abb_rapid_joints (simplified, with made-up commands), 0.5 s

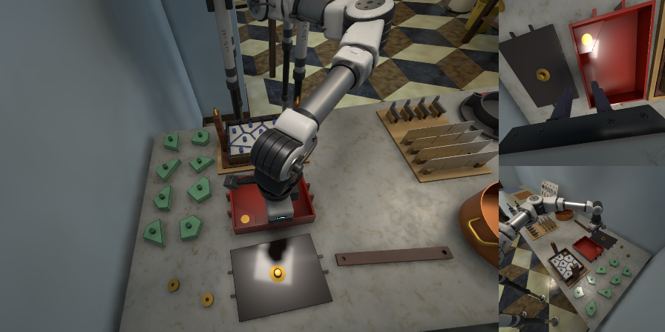R joints -33 96 97 79 82 84 42, 836 -71 123, 0 -1 -100, -100 -4 0, 35. Torso joints 665. Base. Camera 1039 -104 623, -56 -2 -83, 9 99 -9
MoveAbsJ [-32.6,96.2,97.3,79.2,82.5,83.6,42.1], v10, fine, tool0;
g_MoveTo 35.5;
Set_torso [664.7];
Set_base [0.0,0.0,0.0];

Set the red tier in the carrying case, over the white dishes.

MoveAbsJ [-32.3,93.9,99.3,79.2,84.5,81.2,41.6], v20, fine, tool0;
